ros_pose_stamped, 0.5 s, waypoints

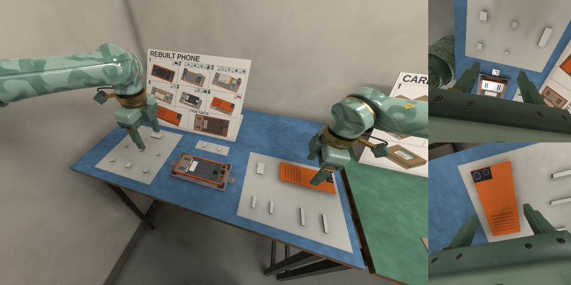R 486 -253 57, 0 -1 -100, -98 18 0, 84. L 498 260 116, 0 0 -100, 98 -18 0, 70. Base. Head 8 46. Camera 174 11 454, 69 9 -72, 13 -99 0
right_pose: {position: {x: 0.4860, y: -0.2525, z: 0.0574}, orientation: {x: 0.640, y: -0.769, z: 0.002, w: 0.002}}
right_gripper: {position: 0.0845}
left_pose: {position: {x: 0.4976, y: 0.2598, z: 0.1157}, orientation: {x: -0.767, y: -0.641, z: 0.002, w: 0.001}}
left_gripper: {position: 0.0701}
base: {forward: 0.0000, left: 0.0000, turn_left: 0.000}
head: {pan: 0.132, tilt: 0.801}

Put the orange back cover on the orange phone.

right_gripper: {position: 0.0846}
left_pose: {position: {x: 0.5035, y: 0.2909, z: 0.1177}, orientation: {x: -0.767, y: -0.641, z: 0.000, w: 0.003}}
